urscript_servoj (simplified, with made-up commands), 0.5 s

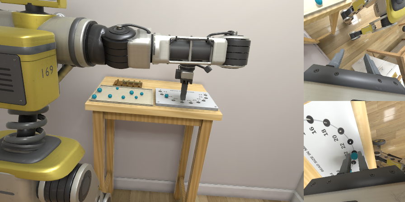R joints 110 82 -116 107 -90 83 -68, 377 -419 39, 0 -1 -100, -100 -4 0, 21. L joints 94 40 -92 92 -61 102 -69, 386 161 105, -46 -11 -88, -75 58 32, 60. Torso joints 371. Base. Camera -505 -369 358, 92 9 -38, 13 -99 9
right: servoj([1.9123, 1.4373, -2.0204, 1.8640, -1.5653, 1.4542, -1.1925])
right: rq_move(207)
left: servoj([1.6373, 0.7022, -1.6018, 1.6136, -1.0636, 1.7749, -1.2120])
left: rq_move(115)
set_torso([0.371])
set_base([0.000, 0.000, 0.0000])

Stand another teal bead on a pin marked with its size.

right: servoj([1.8808, 1.4319, -2.0330, 1.8588, -1.5790, 1.4132, -1.1911])
right: rq_move(172)
